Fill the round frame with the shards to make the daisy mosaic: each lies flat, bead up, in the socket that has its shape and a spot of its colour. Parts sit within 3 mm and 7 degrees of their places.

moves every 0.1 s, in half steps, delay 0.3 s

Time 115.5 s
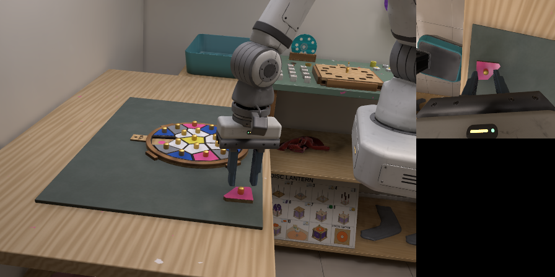C524 R526604439500600500401500483032e572470467

R500512500
hold
hold
hold
hold
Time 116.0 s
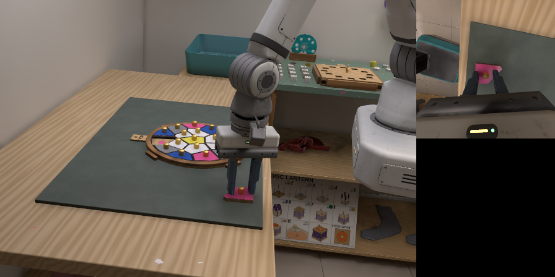C524 R526609439500600500401500483021e570472466

R500496500
R500482500
R500466502500502500500
R497450506500508500500
R489444513500520500500
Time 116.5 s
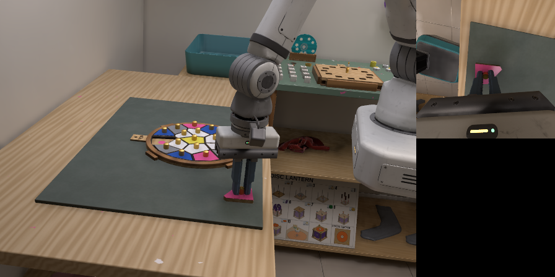C524 R526608439500600500401500483011e570472466

R475456529500546500500
R463476548500572500500
R452494561500592500500
R447498568500602500500
R445500568500608500500
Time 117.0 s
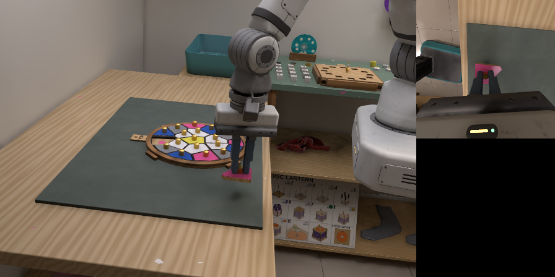C524 R522597443500600500400500506011e574467473

R445500570500608500500
R445500570500608500500
R445500570500608500500
R445500568500608500500
R445500568502608500500
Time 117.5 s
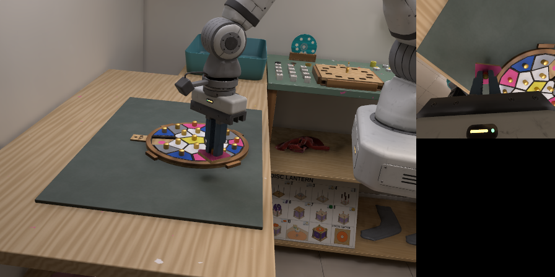C524 R509597461500600500443500582011e567469481

R445498570502608500500
R445500570500608500500
R445500570500608502500
R447500568500606502500
R448504564502600500500
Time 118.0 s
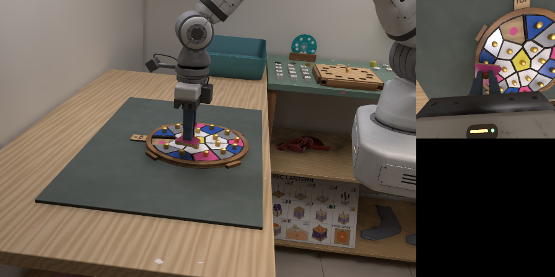C524 R496597476501600500525500597011e561473488

R456512557500588500500
R468524540500562500500
R482532522500536502500
R495532509
R498524502
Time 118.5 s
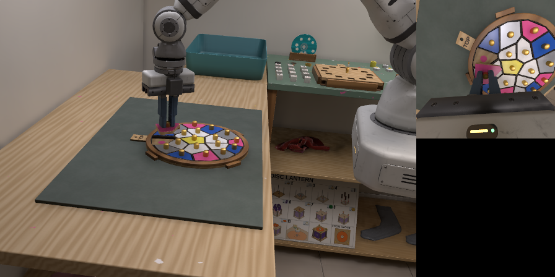C524 R482599494501600500593500536011e552480498

R502512500500500500500
hold
R500500500
hold
hold
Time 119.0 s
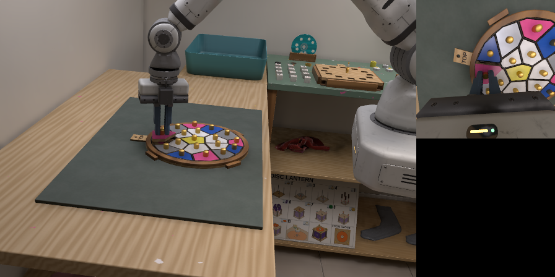C524 R481605496500600500597500526011e550483498

R500504500
R500510500500500498500
R500514500
R500516500500500500513
hold
hold
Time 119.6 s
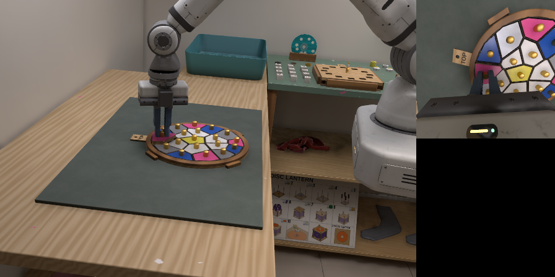C524 R481607496501600500597499526011e549485498

hold
R500496500
R500478500
R502456500
R507432507
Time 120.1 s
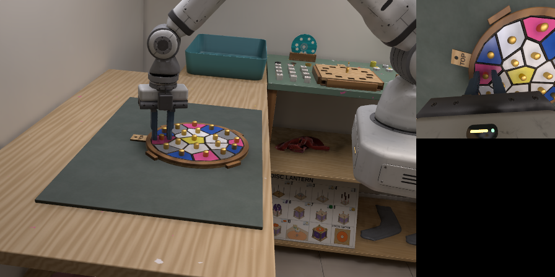C524 R481608496500600500597500526024e548485498

R516416520500500502540
R535410551500500500540
R556410577500500500540
R571418599500500500540
R578428609500500500540
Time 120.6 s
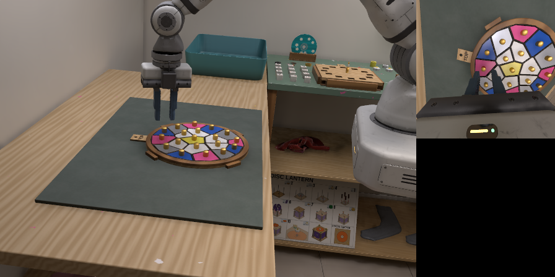C524 R484591501500600500597500526025e558475500

R575446605500500498540
R566464594502500498540
R547484565502500498540
R528494537502500500540
hold
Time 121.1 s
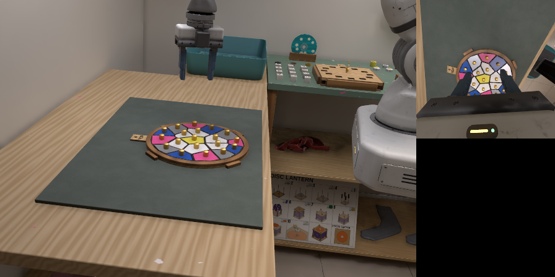C524 R502575526500600499597501526070e576462511

R502500504
hold
hold
hold
hold
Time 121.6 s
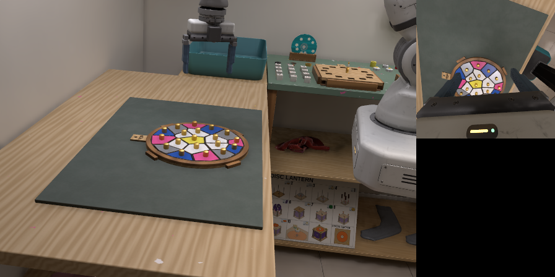C524 R506574531500600500597500526110e579460512

hold
hold
hold
hold
hold
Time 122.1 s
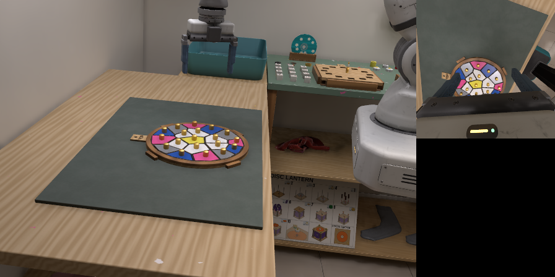C524 R506574531500600500597500526110e579460512

hold
R500500500
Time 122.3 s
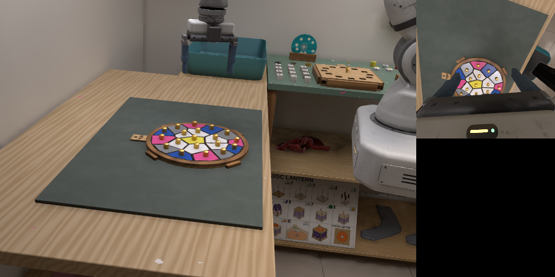C524 R506574531500600500597500526110e579460512

done
